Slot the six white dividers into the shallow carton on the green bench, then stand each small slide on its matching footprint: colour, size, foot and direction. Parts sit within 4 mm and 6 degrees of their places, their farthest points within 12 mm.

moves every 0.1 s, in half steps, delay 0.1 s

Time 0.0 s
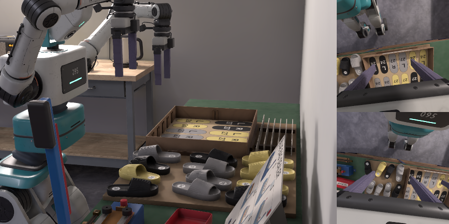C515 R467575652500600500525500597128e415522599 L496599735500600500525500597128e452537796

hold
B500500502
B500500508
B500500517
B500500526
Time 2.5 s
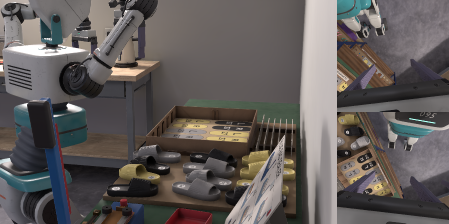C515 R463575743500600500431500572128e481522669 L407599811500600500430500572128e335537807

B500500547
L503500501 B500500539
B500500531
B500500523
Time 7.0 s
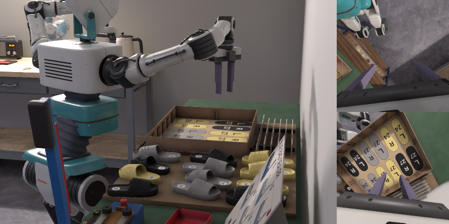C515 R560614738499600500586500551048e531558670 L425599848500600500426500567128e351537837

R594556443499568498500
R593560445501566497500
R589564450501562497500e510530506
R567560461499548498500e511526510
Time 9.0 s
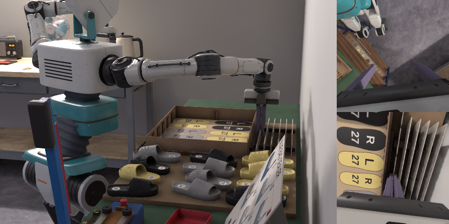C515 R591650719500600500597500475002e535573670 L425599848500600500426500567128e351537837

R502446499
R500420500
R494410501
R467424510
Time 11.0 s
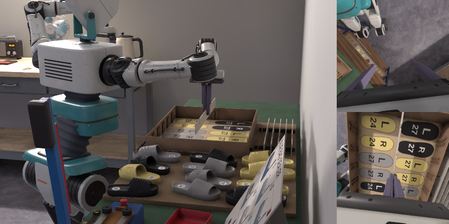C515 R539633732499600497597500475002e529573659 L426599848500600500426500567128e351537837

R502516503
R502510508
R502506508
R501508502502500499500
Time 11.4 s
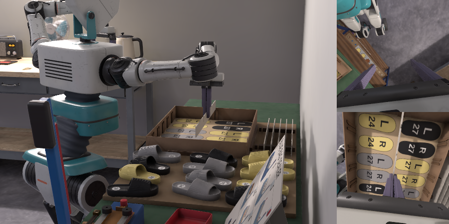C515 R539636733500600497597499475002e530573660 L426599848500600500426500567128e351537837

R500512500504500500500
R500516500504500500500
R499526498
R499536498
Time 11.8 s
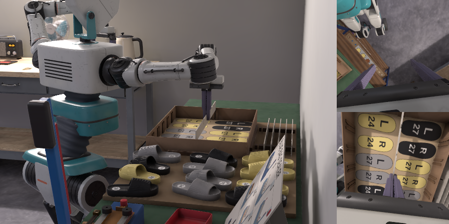C515 R539638733500600500597500475002e529574659 L426599847500600500426500567128e351537837

R499544498
R501546497
R499538498
R500528500
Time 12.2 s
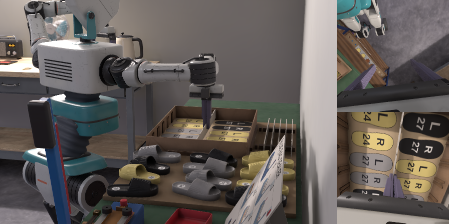C515 R539648732500600499597500475002e529576658 L426599848500600500426500567128e351537837

R500514500
hold
hold
R500506500500500500513
R500500500
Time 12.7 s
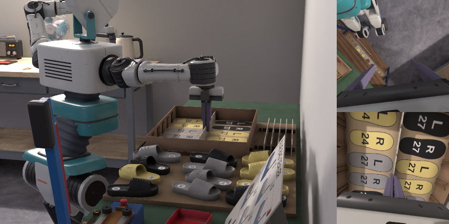C515 R539649732500600499597499475002e529577658 L425599848500600500426500567128e351537837

hold
hold
hold
hold
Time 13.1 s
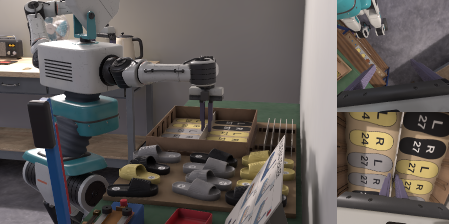C515 R539649732500600499597499475015e529577658 L426599848500600500426500567128e351537837

hold
hold
hold
hold
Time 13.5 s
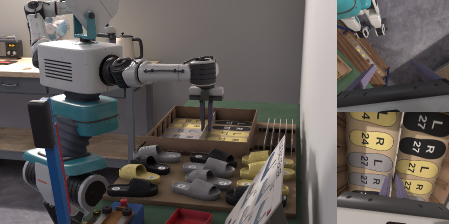C515 R539649732501600499597499475015e529577658 L426599848500600500426500567128e351537837

hold
hold
R500464500
R504430500
R530430496
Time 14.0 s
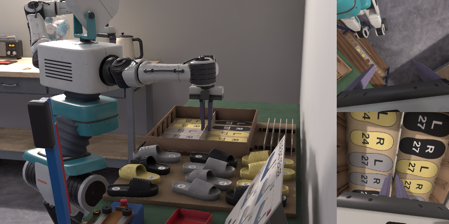C515 R539646732501600499597499475015e529577658 L426599848500600500426500567128e351537837

R559452493
R584472490
R600484488e506484515
R606492487500500500500e508484518
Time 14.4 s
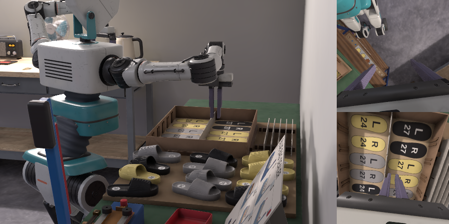C515 R551635731500600500597500475015e530575659 L426599848500600500426500567128e351537837

R609494487e512482528
R609498485e514482536
R610498486e517484545
R608502486e520488553
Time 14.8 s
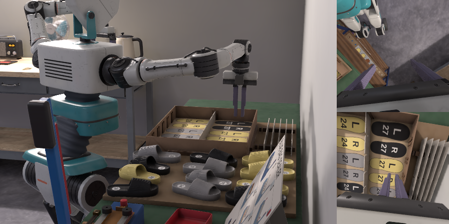C515 R574633728499600500597501475015e532571666 L426599848500600500426500567128e351537837

R604510488e519490561
R583520491e515496554
R558526492
R530518496
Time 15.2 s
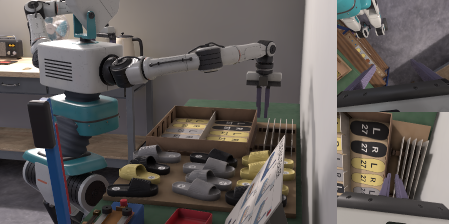C515 R594635725499600500597501475015e537568678 L426599848500600500426500567128e351536837

R511506498
hold
hold
R500534500
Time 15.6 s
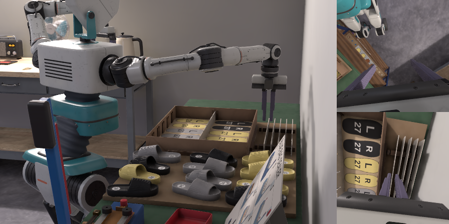C515 R598637725500600500597500475015e537569681 L425599848500600500426500567128e351537837

R500564500
R500564500
R501546502502500499485
R500524500
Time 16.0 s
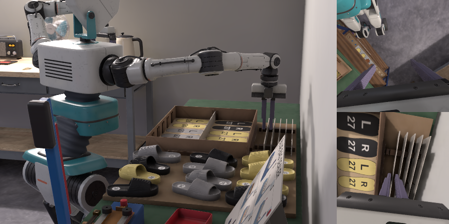C515 R598647725500600499597500475015e538573681 L426599848500600500426500567128e351537837

R500508500
R500502500
hold
hold
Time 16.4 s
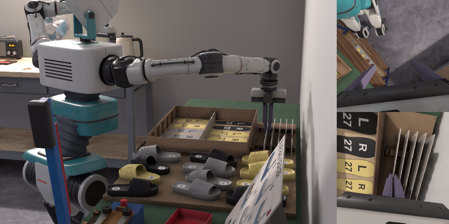C515 R598650725501600500597500475002e538574680 L426599848500600500426500567128e351537837

hold
R500500500
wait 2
R500474500
R500446500
R500420500
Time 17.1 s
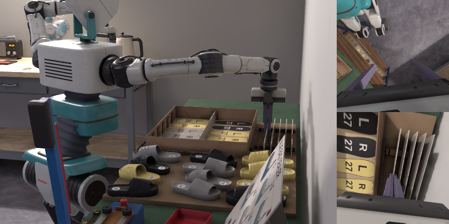C515 R598649725500600500597500475002e538573680 L426599848500600500426500567128e351537837

R497410502498496501500
R475426521498480501500e496470505
R452452540498462501500e494474497
R430474555498446501500
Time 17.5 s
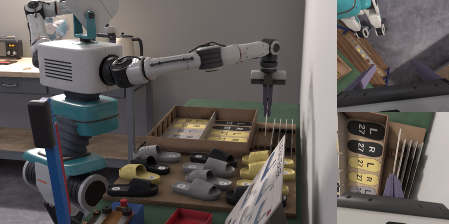C515 R596631726501600500598500481002e537568680 L426599848500600500426500567128e351537837

R420488565498436501500
R415496568498432501500
R414500571498432501500
R414502571498432501500
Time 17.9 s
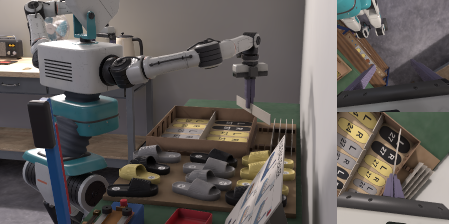C515 R580628740501600499596499526002e536565679 L426599848500600500426500567128e351537837

R414500571498432501500e502486527
R414500571500434500500e501480534
R416502570501434502500
R415506568498432501500
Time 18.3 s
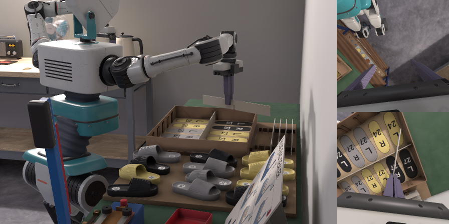C515 R561628755503600498571499570002e537562685 L426599848500600500426500567128e351537837

R418512566500436500500
R436522554500450500500
R458526536501466502500
R480518517501482502500
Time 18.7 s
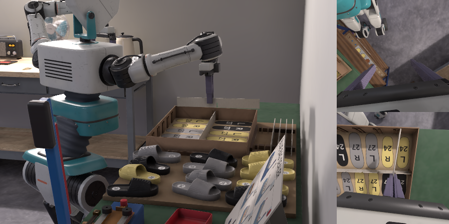C515 R545630769504600499532500595002e537561695 L425599848500600500426500567128e351537837

R494506506
hold
hold
R500510500
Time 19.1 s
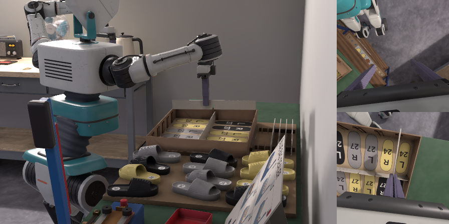C515 R542633772504600499524500597002e537562697 L426599848500600500426500567128e351537837

R500518500502502499500
R497516502
R492508502
R494506501501500502500
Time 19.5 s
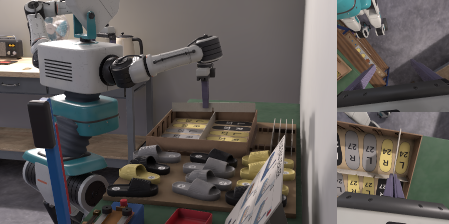C515 R541636772504600500525499597002e538563697 L426599848500600500426500567128e351537837

R498508501502500503500
R500512500500500504500
R500514500500500504500
R502524499e501504502
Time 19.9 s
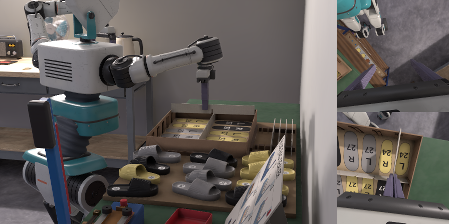C515 R541638772502600501525499597002e538564697 L426599848500600500426500567128e351537837

R503534498501500502500
R503542501
R500548500
R500544500
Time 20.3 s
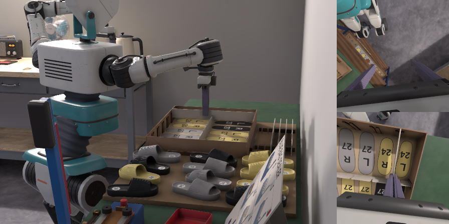C515 R541645772500600501525499597002e539566697 L425599847500600500426500567128e351537837

R502534499
R500520500
hold
hold
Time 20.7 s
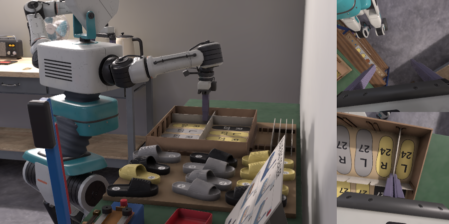C515 R541649772500600502525498597002e539568697 L425599847500600500426500567128e351537837

R500506500499500498513
R500502500
R500500500
hold
hold
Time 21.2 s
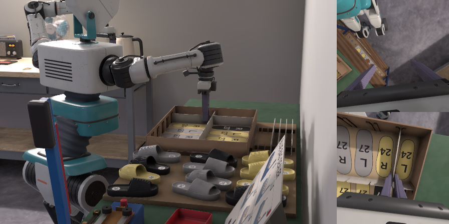C515 R541650772500600501525499597015e539568697 L426599848500600500426500567128e351537837

hold
R502500499500500500500
hold
R500500500
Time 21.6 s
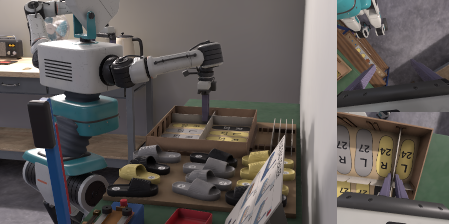C515 R541650772500600501525499597015e539568697 L426599848500600500426500567128e351537837

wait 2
R500462500
R505430497500502500500
R527430479500518500500e493474476
R555450459500538500500e494484462
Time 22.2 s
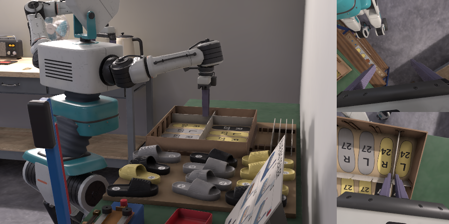C515 R542642772500600501526499597015e538566696 L426599848500600500426500567128e351537837

R577470441498554501500e496498454
R590486431498564501500e496504454
R592494428500568500500
R594496427500568500500
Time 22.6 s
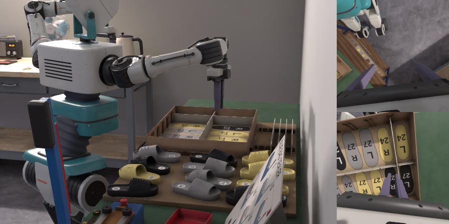C515 R557634760500600501559499581015e537564687 L426599848500600500426500567128e351537837

R595496428497568499500
R595498428497568499500
R595496428499568498500
R594498427499566498500
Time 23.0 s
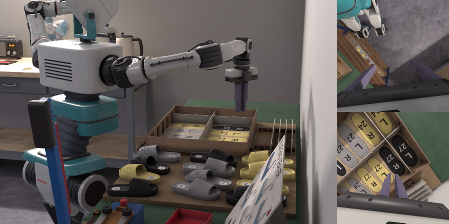C515 R577633744500600500591500541015e537567681 L426599848500600500426500567128e351537837

R595502428499566498500e503500512
R591508433499564498500e506500526
R574516448499552498500
R550524463499534498500
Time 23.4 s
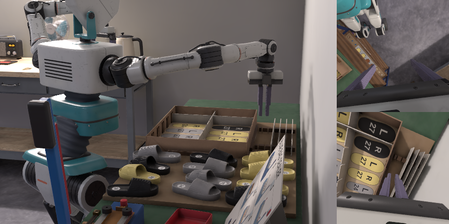C515 R597634728499600500600501491015e537568683 L426599848500600500426500567128e351537837

R527518482499516498500
R509506495499506498500
R501500502
hold
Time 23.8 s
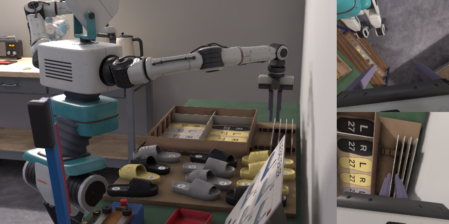C515 R604637723500600500597500474015e538570687 L426599848500600500426500567128e351537837

hold
hold
R500534500
R500564500
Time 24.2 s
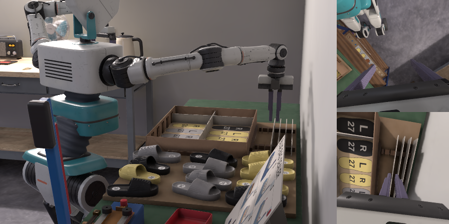C515 R604638723500600500597500475015e538570687 L425599848500600500426500567128e351537837

R500564500
R500544500502498499485
R498524501
R500510500500500500500
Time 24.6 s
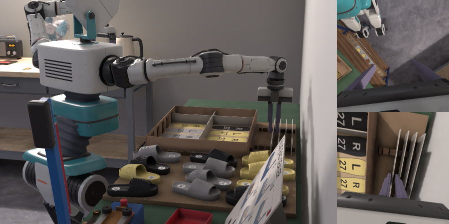C515 R604650723500600500597500475015e539574686 L426599848500600500426500567128e351537837

hold
hold
hold
hold
hold
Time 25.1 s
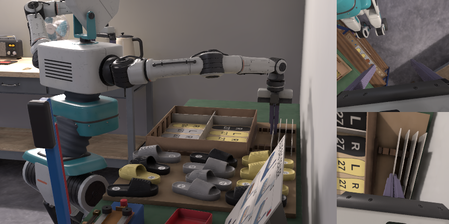C515 R604651723500600500597500475002e539575686 L426599848500600500426500567128e351537837

R500474500
R500444500
R500420500
R495410503500496500500
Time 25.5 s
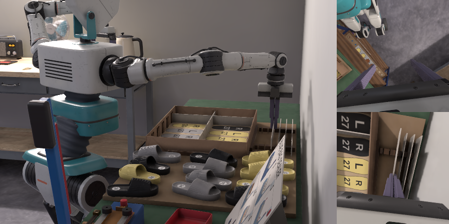C515 R604643723500600500597500475002e539573686 L426599848500600500426500567128e351537837

R471426514498480501500
R442452524498462501500e489474465
R418476534498446501500e485484451
R403490540498438501500
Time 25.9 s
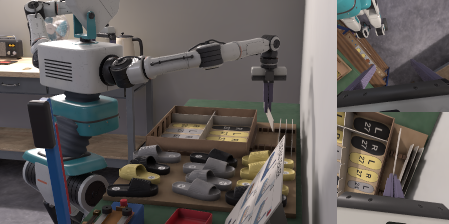C515 R596629727501600500600499495002e537567682 L426599848500600500426500567128e351537837

R398498544498434501500
R398500544499432503500
R398500544499430503500
R396500545498432501500
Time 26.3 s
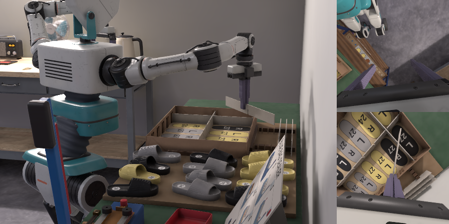C515 R574628736502600499590499544002e535567673 L426599848500600500426500567128e351537837

R397502546498432501500e498490501
R397504546498432501500
R397508546499432503500
R402514543498434501500
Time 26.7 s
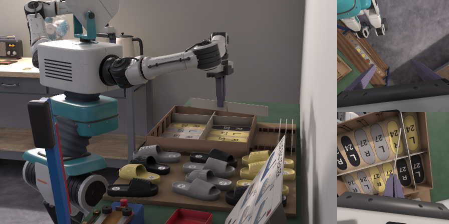C515 R552628746504600499557499582002e534565673 L426599848500600500426500567128e351537837

R422522534498448501500
R447528524501466502500
R475520512501482502500
hold
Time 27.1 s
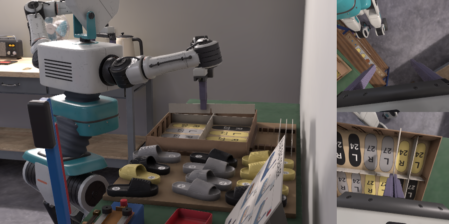C515 R537633753504600499526500597002e536565678 L425599848500600500426500567128e351537837

hold
hold
R500508500
R500518500
R496516500
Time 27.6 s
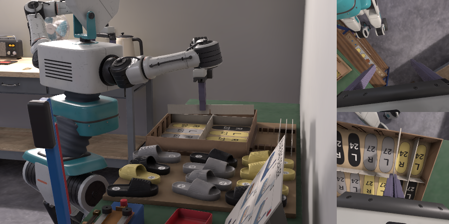C515 R537634753504600499525500597002e536565678 L426599848500600500426500567128e351537837

R492510502501500502500
R494506501
R498508501502500503500e498496497
R498512501502500503500
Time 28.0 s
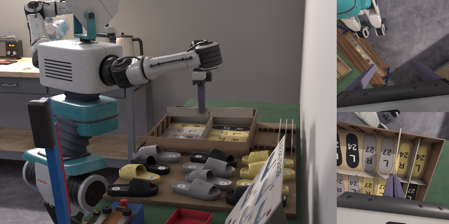C515 R536636753503600500525499597002e536566678 L426599848500600500426500567128e351537837

R498514501502500503500
R499524498500500504500
R500536500
R502546499
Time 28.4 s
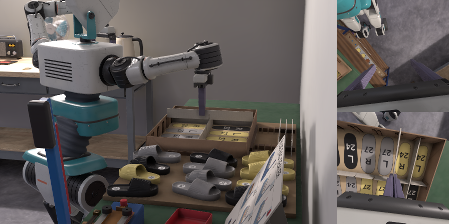C515 R536640753500600501525499597002e536567678 L426599848500600500426500567128e351537837

R502548499
R500542500
R500532500
R498518501
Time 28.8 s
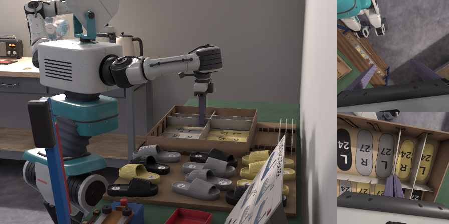C515 R537649753500600501525499597002e537570679 L425599848500600500426500567128e351537837

hold
hold
R500506500500500500513
R500502500
R500500500
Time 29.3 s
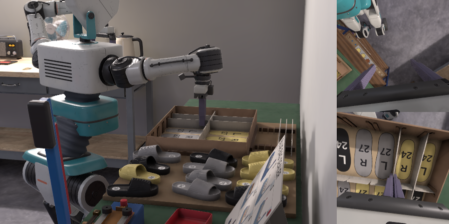C515 R537650753500600500525499597002e537570679 L425599847500600500426500567128e351537837

hold
hold
hold
hold
R500462500
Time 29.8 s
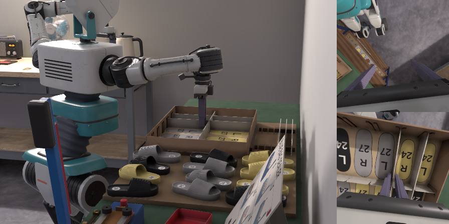C515 R536650753500600501525499597015e537570679 L426599848500600500426500567128e351537837

R505428497500502500500
R530430485501518502500
R560452472500538504500e491494473
R586472461500554504500e491498473
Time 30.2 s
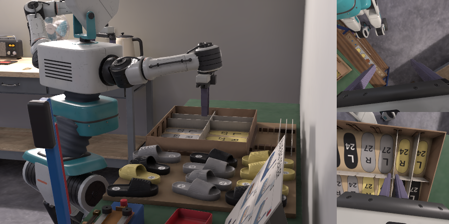C515 R541637751500600501534499594015e536568676 L425599848500600500426500567128e351537837

R603484454502564503500
R608492451502568503500
R610496450502568503500
R611498451504568502500
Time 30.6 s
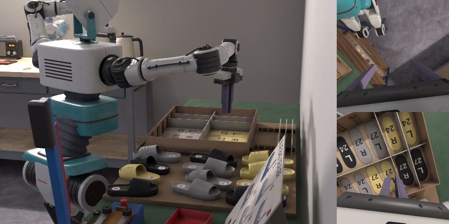C515 R563634741497600504573500568015e534569670 L426599848500600500426500567128e351537837

R611498451504568500500
R611498451504568500500e505496513
R612496453504568500500e508490525
R612500453503568498500
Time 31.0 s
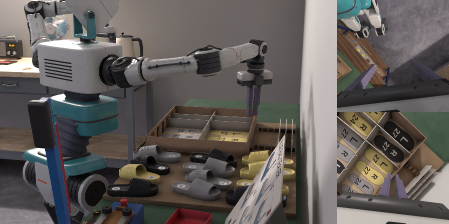C515 R587633730497600509597500523015e534570671 L426599848500600500426500567128e351537837

R610508454503566498500
R590518464503552498500
R560526476501536497500
R531520489500518496500
